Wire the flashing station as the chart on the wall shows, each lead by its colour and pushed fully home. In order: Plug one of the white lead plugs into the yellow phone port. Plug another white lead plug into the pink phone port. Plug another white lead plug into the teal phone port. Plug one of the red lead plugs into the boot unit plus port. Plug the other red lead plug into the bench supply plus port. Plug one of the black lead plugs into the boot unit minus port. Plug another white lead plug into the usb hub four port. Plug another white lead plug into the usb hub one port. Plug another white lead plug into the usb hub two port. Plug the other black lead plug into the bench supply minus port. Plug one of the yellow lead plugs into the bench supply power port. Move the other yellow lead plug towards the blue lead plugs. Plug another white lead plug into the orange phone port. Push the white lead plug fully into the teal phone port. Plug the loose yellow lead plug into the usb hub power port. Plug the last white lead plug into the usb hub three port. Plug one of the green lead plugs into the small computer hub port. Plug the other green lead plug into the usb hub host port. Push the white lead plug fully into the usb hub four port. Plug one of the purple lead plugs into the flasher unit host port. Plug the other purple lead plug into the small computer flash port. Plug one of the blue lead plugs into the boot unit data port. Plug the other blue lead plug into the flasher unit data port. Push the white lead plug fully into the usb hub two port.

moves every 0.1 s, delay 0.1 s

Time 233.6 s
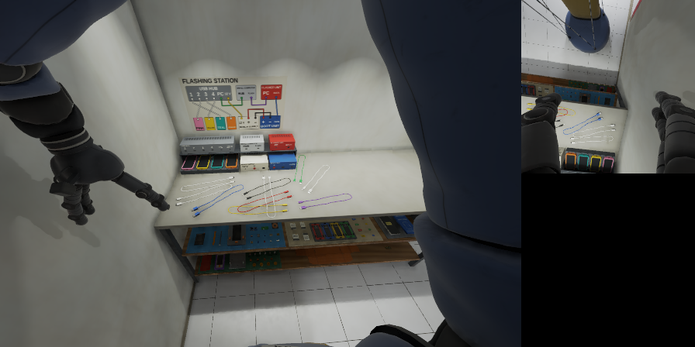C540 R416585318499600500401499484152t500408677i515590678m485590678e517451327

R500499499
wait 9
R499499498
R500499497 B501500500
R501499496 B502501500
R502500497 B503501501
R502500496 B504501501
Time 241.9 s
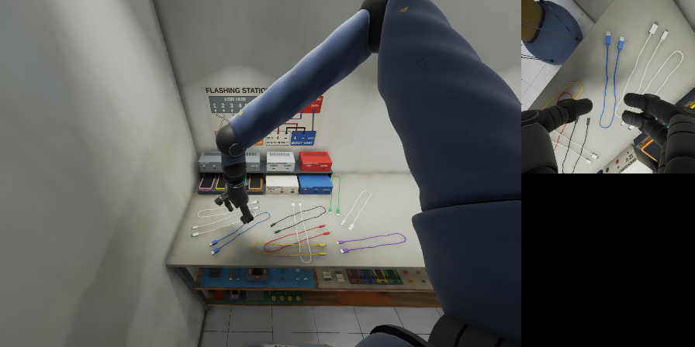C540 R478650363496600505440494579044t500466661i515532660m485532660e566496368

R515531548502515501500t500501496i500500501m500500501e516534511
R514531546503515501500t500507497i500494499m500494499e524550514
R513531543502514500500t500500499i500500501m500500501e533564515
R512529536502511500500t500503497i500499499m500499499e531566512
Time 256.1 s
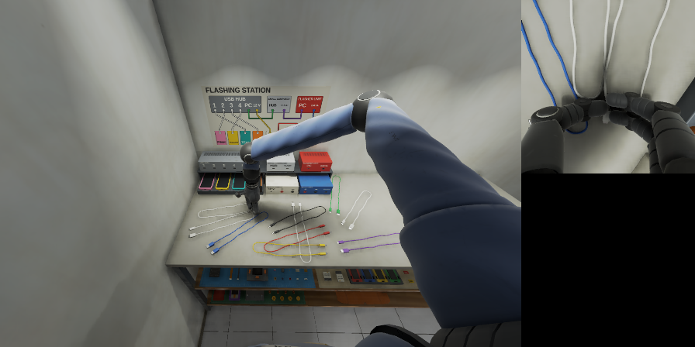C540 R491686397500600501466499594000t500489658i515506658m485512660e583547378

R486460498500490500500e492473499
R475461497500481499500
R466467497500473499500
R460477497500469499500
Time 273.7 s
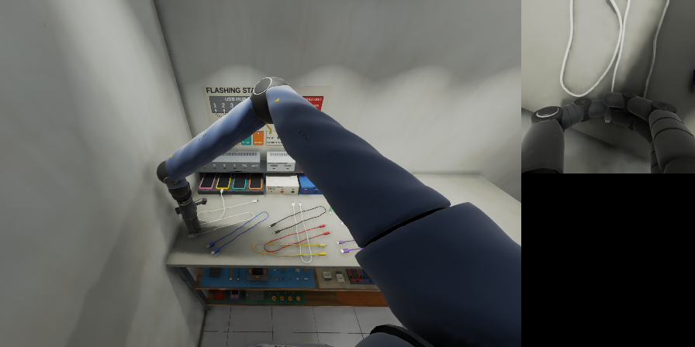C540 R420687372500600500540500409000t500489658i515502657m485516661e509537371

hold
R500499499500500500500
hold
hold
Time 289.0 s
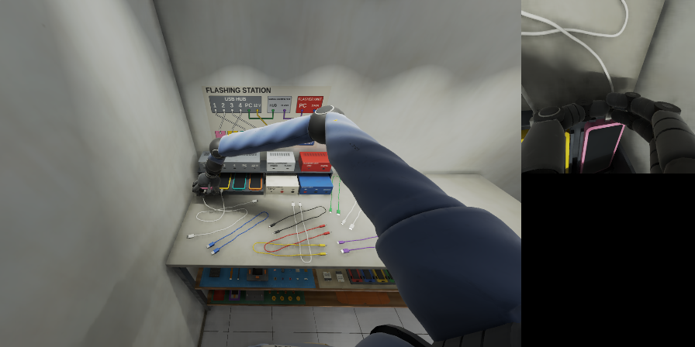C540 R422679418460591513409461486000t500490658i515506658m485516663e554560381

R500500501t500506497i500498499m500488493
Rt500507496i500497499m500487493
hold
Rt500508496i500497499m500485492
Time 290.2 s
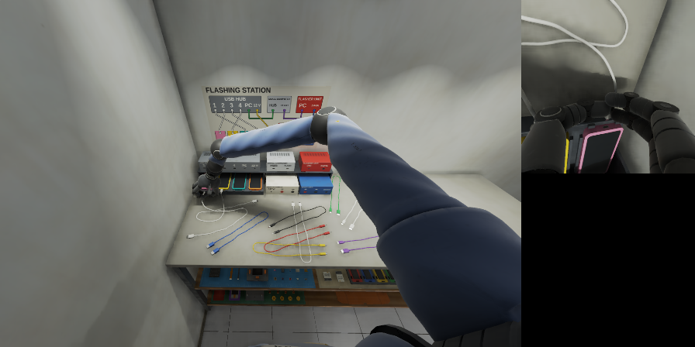C540 R422680413460591508409462482000t500493656i515505657m485516665e554559381

R500504487496484484500t500505499m500484489e447481496
R500506488497485486500e448484493
R500507491498487488500
R501509494499492492500
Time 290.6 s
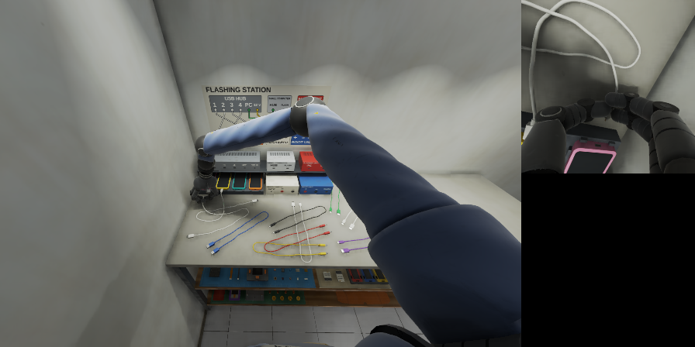C540 R424683408479598496410479462000t500493655i515505657m485516665e536552379

R501510496500497496500t500503500i500498499m500487492
R500505499t500501500i500499500m500496498
R499501499t500499500i500501500m500501500
Rt500498500i500502500m500502500
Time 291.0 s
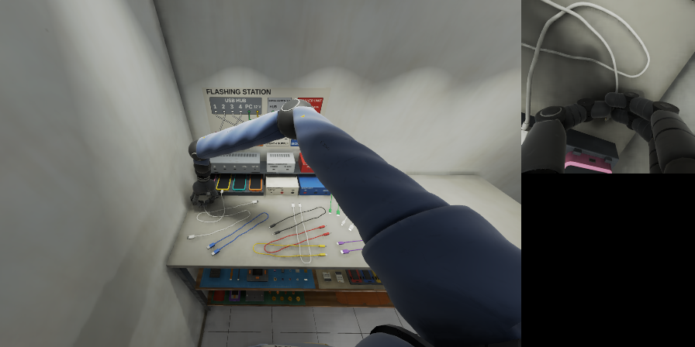C540 R424688406486599494412485456000t500493656i515505657m485516665e528554378

Rt500497500i500504500m500504500
Rt500496500i500505500m500505500
Rt500487501i500514501m500509497
Rt500488502i500513502m500505496
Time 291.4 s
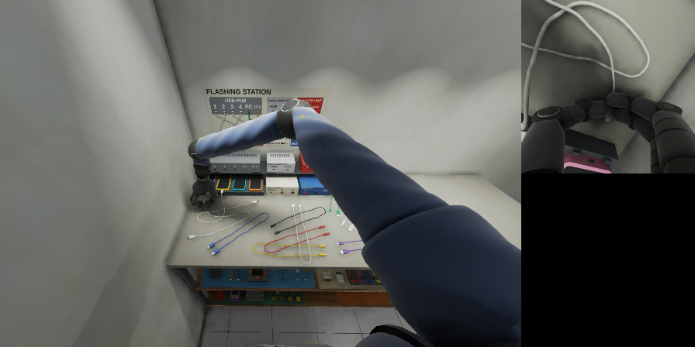C540 R424688406487599494412485456001t500490656i515508657m485519665e528554378

Rt500490502i500510502m500502497
Rm500499498
Ri500502501
hold
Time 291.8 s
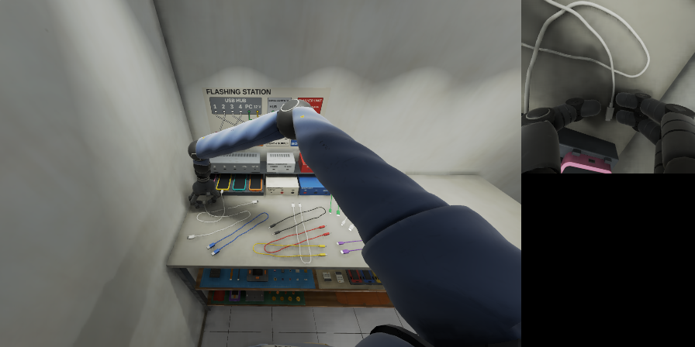C540 R424688406487599494412485456022t500477658i515521659m485523661e528554378

Ri500501500
Ri500501500
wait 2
R499499498501501498500t500501500i500499500m500499499
R497498497502503494500t500504499i500497499m500496499
R496498496504504491500t500501500i500499500m500499500
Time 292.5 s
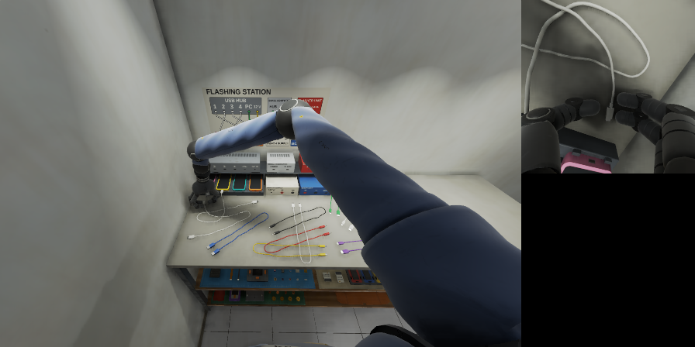C540 R424688406489599495411488457023t500477658i515522660m485522660e527553377

R495499495504505491500t500504499i500497499m500496499
R497499496503504493500t500501500i500499500m500499500
R499499498502502496500t500504499i500496499m500496499
R500500499t500500501i500499500m500499500
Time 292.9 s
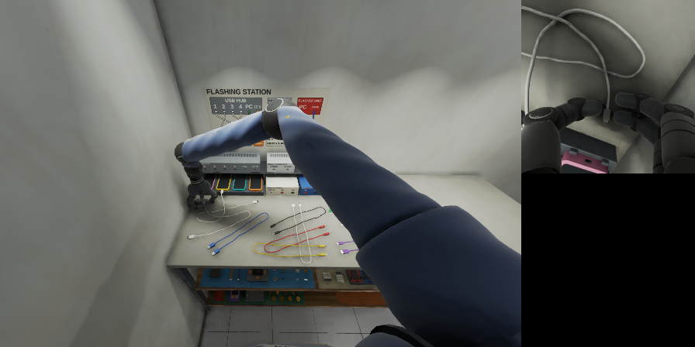C540 R423688405499600500407499462017t500480658i515519659m485519659e517552375

R500501499t500499501i500501501m500501501
hold
R500500499i500501501
hold
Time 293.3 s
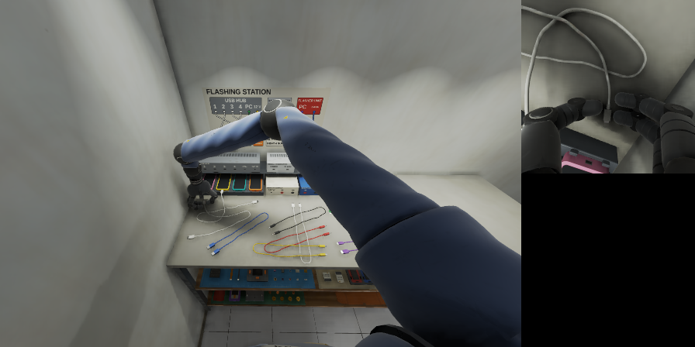C540 R423689405500600500407500462017t500480658i515519660m485519660e515552374

R499500499
R499501499
hold
R500500498
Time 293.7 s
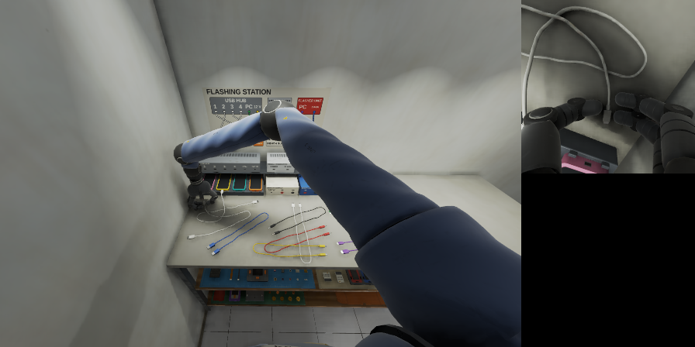C540 R423690405500600500407500462017t500479659i515520660m485520660e515553374

R500500498
hold
R499501499
hold
R500499499
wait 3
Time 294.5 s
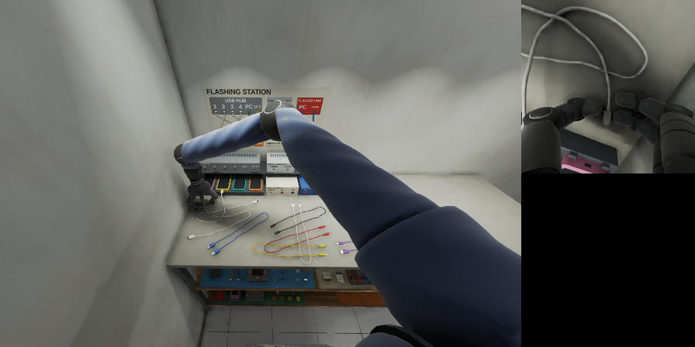C540 R423690405500600500407500462017t500479658i515519660m485520660e515553374

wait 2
R499499499
R498499500t500504500i500496500m500496500
Rt500505500i500495500m500495500
Rt500505500i500495500m500495500
Rt500504500i500495500m500495500
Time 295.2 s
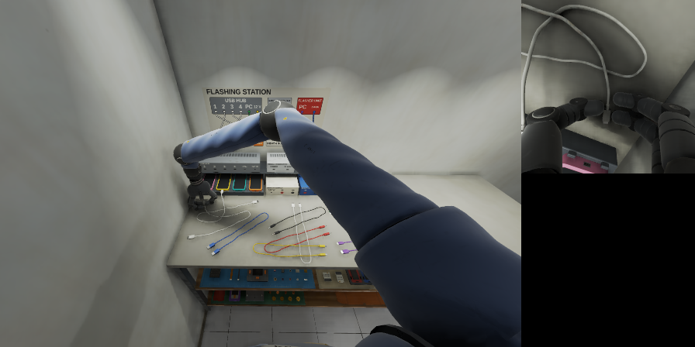C540 R423690405500600500407500462010t500483658i515516660m485516660e515553374

Rt500503500i500495500m500495500
Rt500503500i500495500m500495500
Rt500498500i500495500m500501500
Ri500495500m500501500
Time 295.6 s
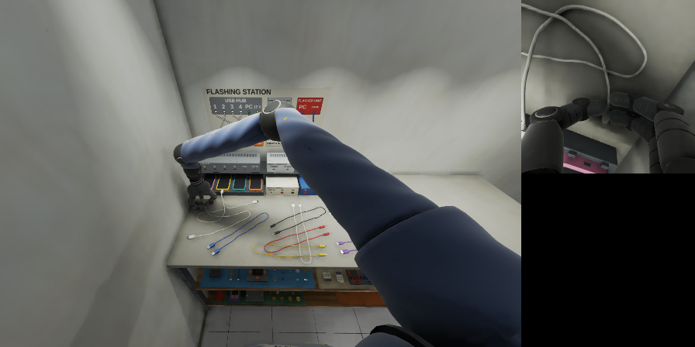C540 R423690406500600501407500462003t500486659i515510660m485512661e515553374

R500499499499499500500i500495500
Ri500495500
R499499499500500500500t500503499i500499499m500498499
R499499498t500507497i500497498m500495498
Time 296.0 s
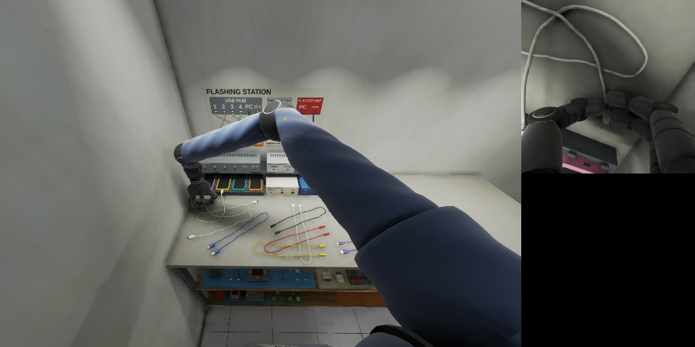C540 R423690406500600500408500461003t500484659i515505660m485513660e515553374

Rt500508496i500497497m500494497
Rt500504499i500499499m500496499
Rm500497499
hold
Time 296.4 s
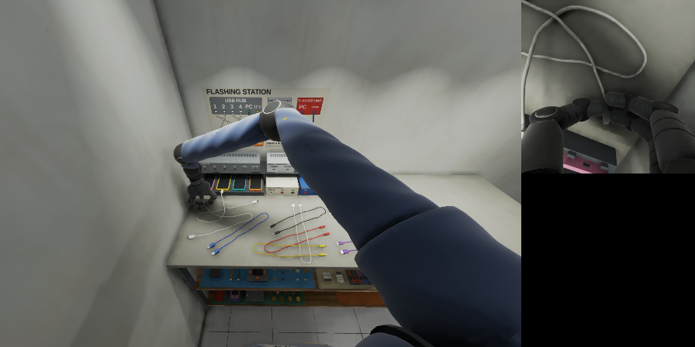C540 R423690405500600500408500461000t500486658i515505659m485512660e515553374

hold
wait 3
R500498499
R500491499
R499484500500501500500
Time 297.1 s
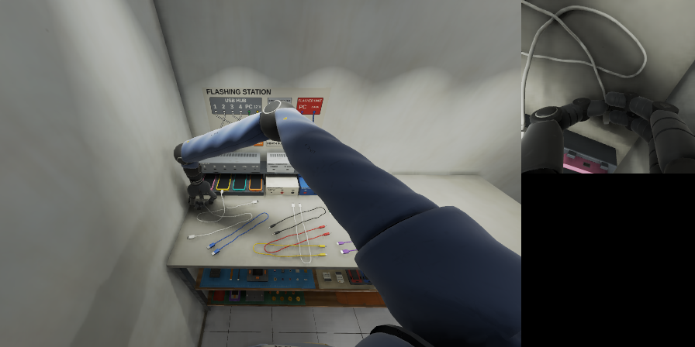C540 R423690405500600500408500461000t500487659i515505659m485512660e515553374

R498478502500505502500i500498499
R498477503500511503500t500503498
R498483506499516505500
R497491508499519507500
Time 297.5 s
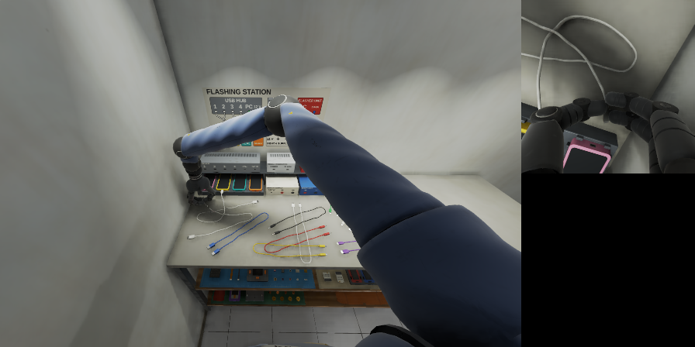C540 R422682406497600500405497470000t500487659i515505659m485512660e519549375

R497495508500518507500
R497496506501515505500e512506503
R497497503501511504500e509506502
R498497502501507503500
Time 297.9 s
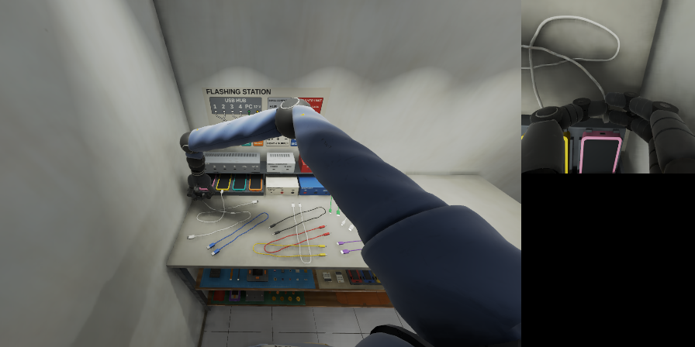C540 R421679410488599502401489495000t500487659i515505659m485512660e526552377

hold
R499499500500501501500
R499498499
hold
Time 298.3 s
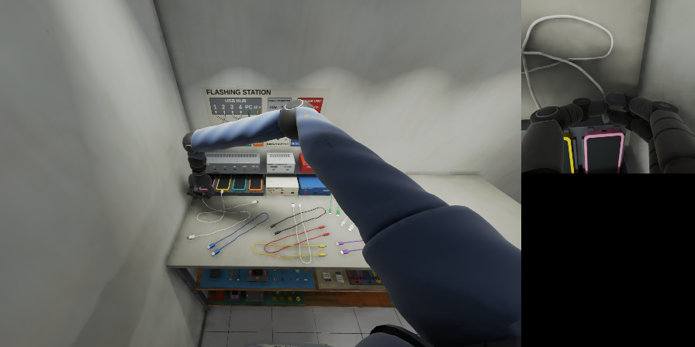C540 R420679411486599503401486502000t500487659i515505659m485512660e529554378

hold
R500499501502500504500
R502499504503501508500
R504500505503501510500
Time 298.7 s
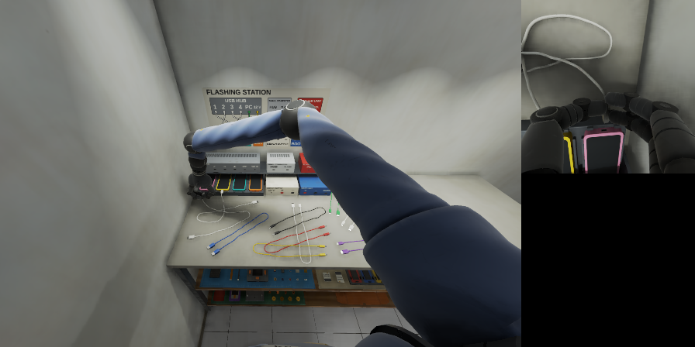C540 R421679411483598504401483502000t500487659i515505659m485512660e532555379

R503500505503501509500
R501501504502501506500
R498501503
R498501502
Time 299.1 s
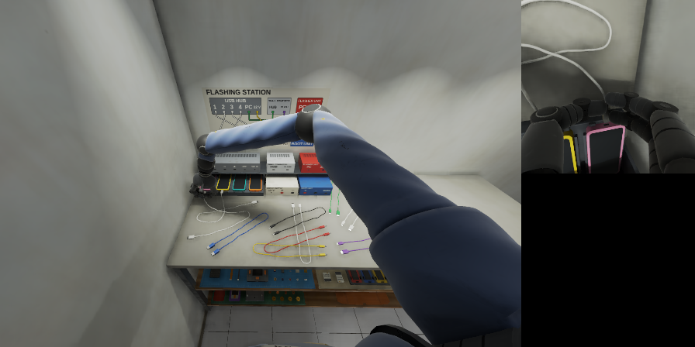C540 R421679414472596508404471503000t500487659i515505659m485512660e543558380

R498501502
R499500502
hold
hold
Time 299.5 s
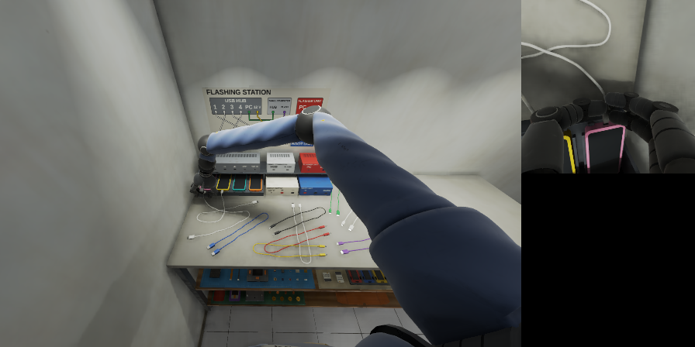C540 R421680415471595508404471503000t500487659i515505659m485512660e543559380

hold
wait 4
R499499498
hold
R499499499
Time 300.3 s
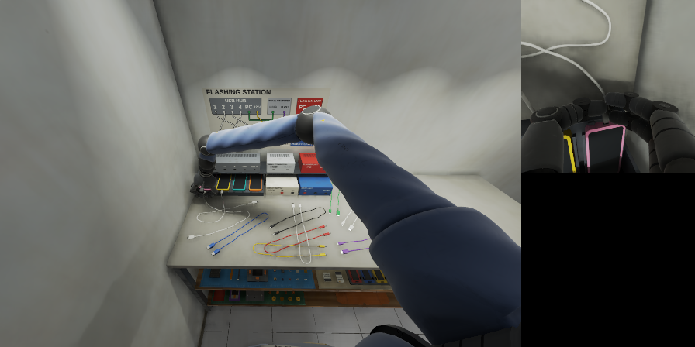C540 R421680415471595508404471503000t500487659i515505659m485512660e543559380

hold
R499499500
R499500501
R499501502
R499501502
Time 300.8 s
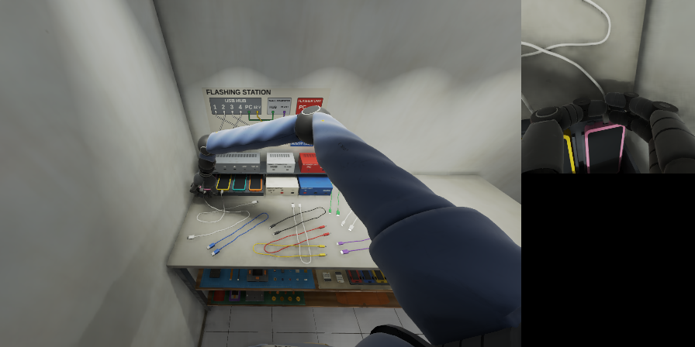C540 R421680416471595508404471503000t500487659i515505659m485512660e543559380

R499501502500500501500
R499500501
R500499501500500501500m500497498
Rm500497499
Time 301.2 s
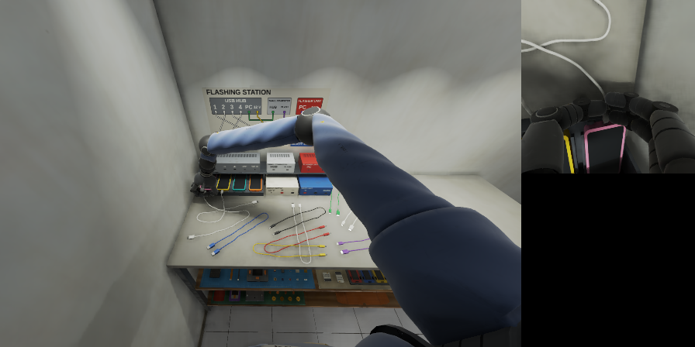C540 R420681417470595508405470503000t500487659i515505659m485512660e543560380

hold
R499499500t500504498i500498499m500496498
hold
hold
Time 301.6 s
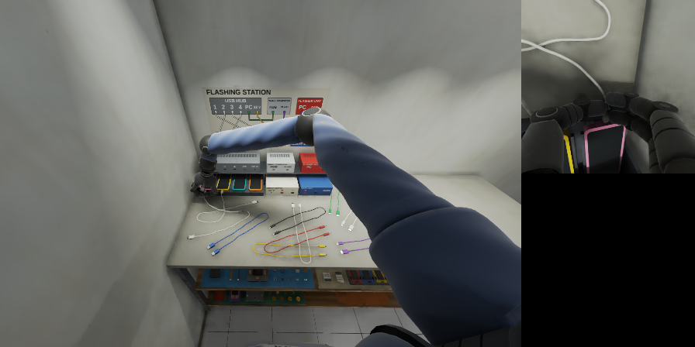C540 R420681417470595508405469503000t500487659i515505659m485511660e543561380

R500499500501499504500t500503499m500497499
R501499500501499507500
R501499500500500508500t500503498
R501499500500500507500t500504498m500496498
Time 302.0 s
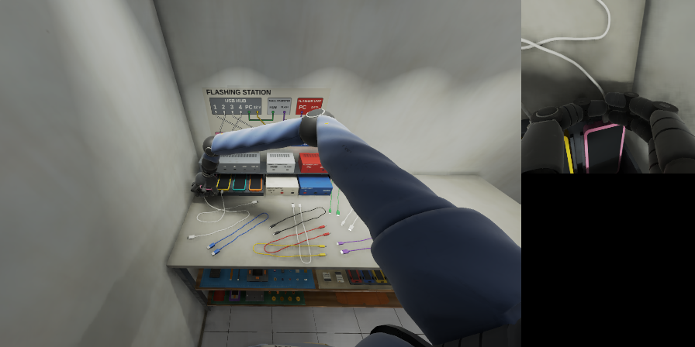C540 R421681417465593508406465502000t500487659i515505659m485511660e548562380

R500499500501499505500i500497499m500495498
R499499501t500505497
R499499501i500496498m500494497
Rt500506497
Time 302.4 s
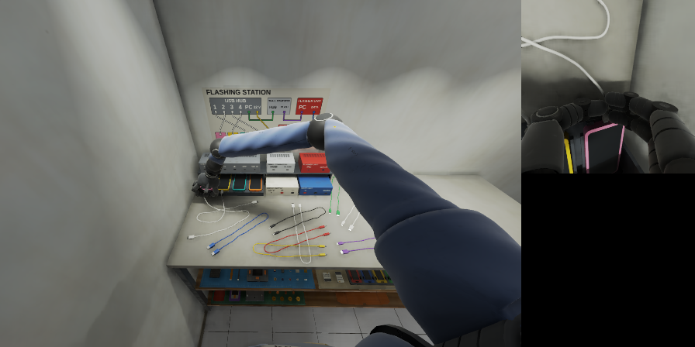C540 R420681417458591509409458501000t500487659i515504660m485511661e553565380

hold
Ri500496498m500494497
Rt500507496m500493497
R500499502
R499498504i500495497m500492496
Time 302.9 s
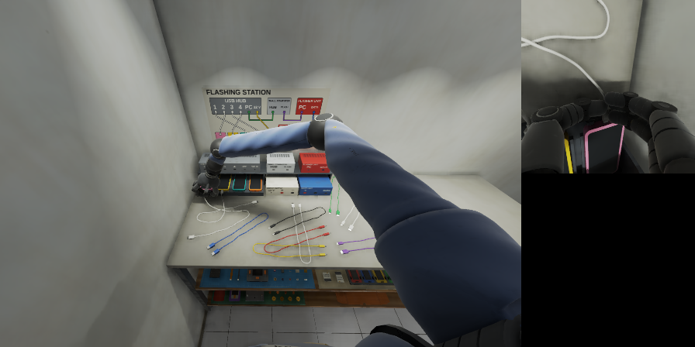C540 R420681418458590509409458501000t500488659i515504660m485511661e554565381

R499498505
R500498506t500506497i500496498m500494497
R500499506
R500499507t500507496i500495498m500493497
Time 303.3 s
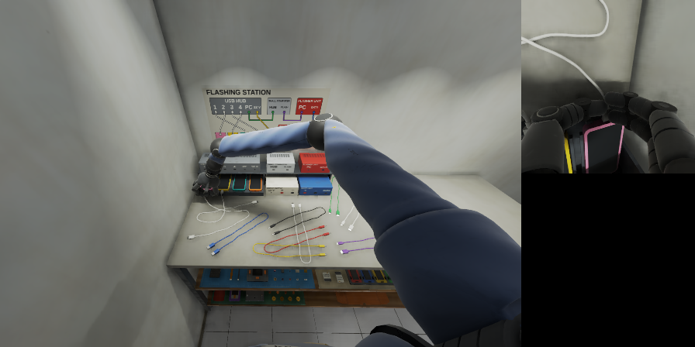C540 R420681419458590508409458501000t500488659i515504660m485511661e553565381

hold
hold
R499498502
R499498500t500505497i500497498m500494497
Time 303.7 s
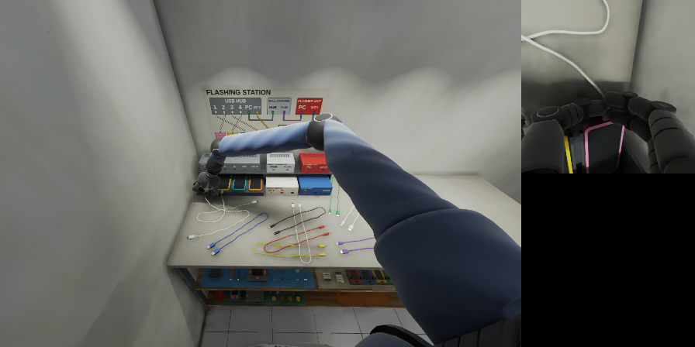C540 R420681419458590509409458501000t500488659i515503660m485511661e553566381

Rt500502498i500502499m500498498
Rt500496500i500510500m500504499
Rt500491501i500515500m500509499
Rt500491501i500515501m500509500
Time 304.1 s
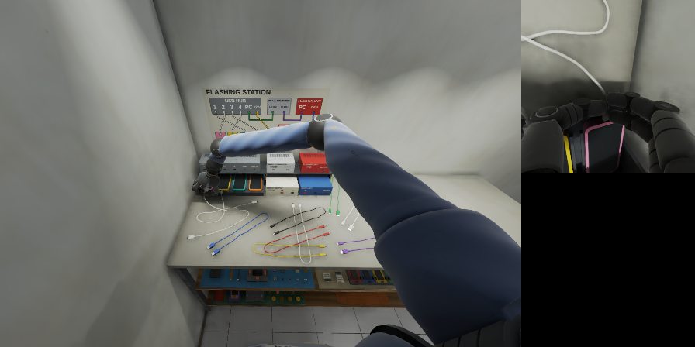C540 R420681419458590509409458501002t500485659i515509660m485513660e553566380

R499499498t500494499i500509500
Rt500498499m500502500
hold
hold
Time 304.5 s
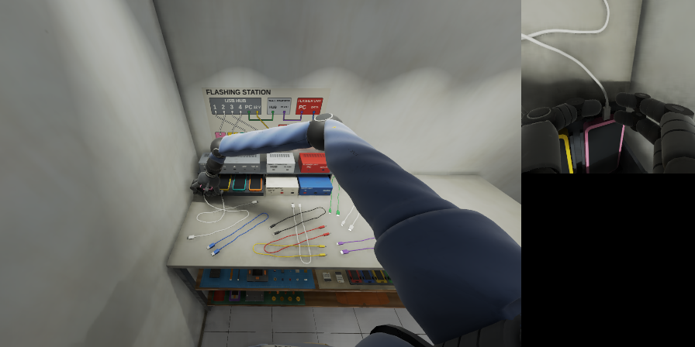C540 R420681419458590509409458501019t500478659i515520660m485520660e554565380

hold
R499488495e501492500
R500476489
R501472476
R505476465499500499500
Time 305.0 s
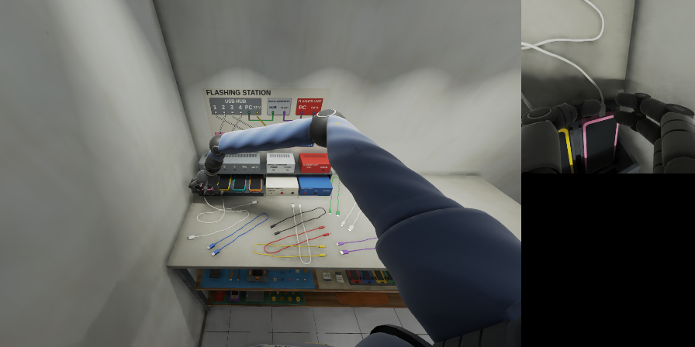C540 R421675416458590509409458501019t500478659i515520660m485520660e555562380

R523483466499500498500e524487500
R541491475499500497500t500497500i500504500m500504500e535488499
R553496486498499496500t500494500i500506500m500507500
R557499493498499495500m500506500e541493496
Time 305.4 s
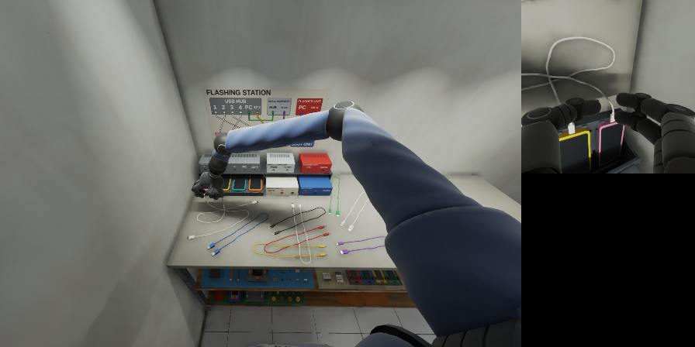C540 R433669403461592509408460501023t500477659i515522660m485522660e566556381

R558500497498499495500
R558500497498499495500
R558500497498499495500
R558500497498499495500e539488490
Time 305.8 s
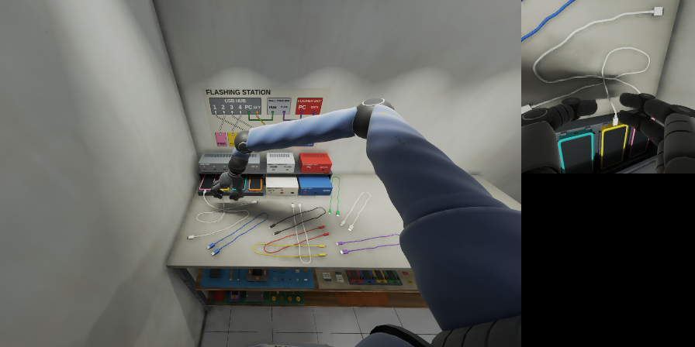C540 R459669402466594506406466501031t500472659i515526660m485526660e586553378

R558500497499500495500e536485489
R558499497499500495500
R557499497498499495500
R558500498498499495500e536494485
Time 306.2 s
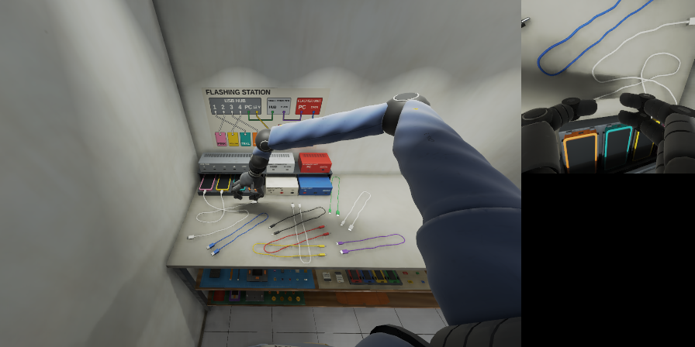C540 R484669401472596505404472501031t500472659i515526660m485527660e604548373

R557500498499499495500e535492484
R557499497499499495500e534492483
R557500496498499495500
R557499497499500495500
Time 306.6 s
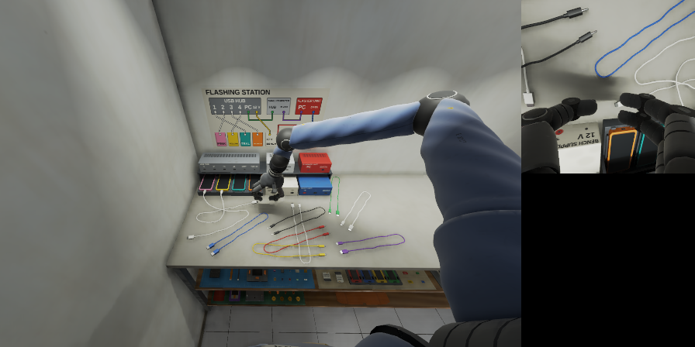C540 R510669400478598503402478500031t500472659i515526660m485527660e620545366

R558500497499500494500e533495480
R556501497499499495500e530494480
R552505497499499495500
R548510497499500495500
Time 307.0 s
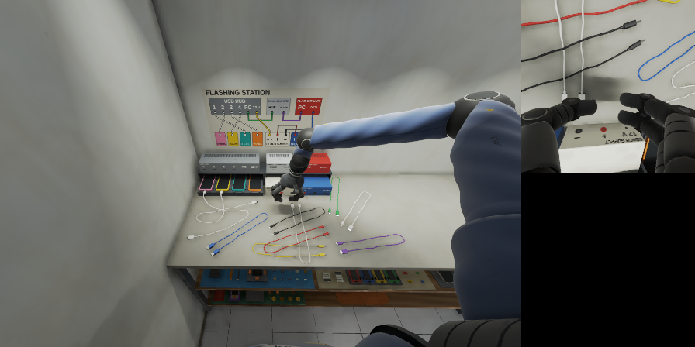C540 R535671399484599501401484499031t500472659i515526660m485527660e636543356

R539515498499500496500
R529516498499499497500e511505492
R520514498
R512510499500500498500
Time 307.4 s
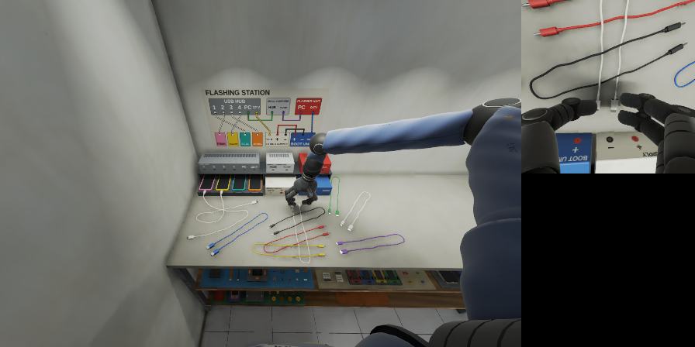C540 R551677398489599500401489498031t500472659i515526660m485527660e644544350

R506505499
hold
hold
hold
R499500499500501500500t500507500i500495500m500495500
